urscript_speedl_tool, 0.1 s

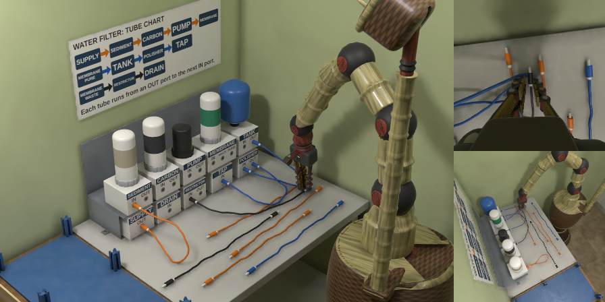R 291 1388 2149, 12 98 15, 68 3 -74, 17. Camera 1418, 0 50 87, 100 0 0

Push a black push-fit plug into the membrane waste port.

speedl(in_tool([-0.004, -0.003, 0.000, 0.00, 0.00, 0.00]), a=5)
rq_move(255)
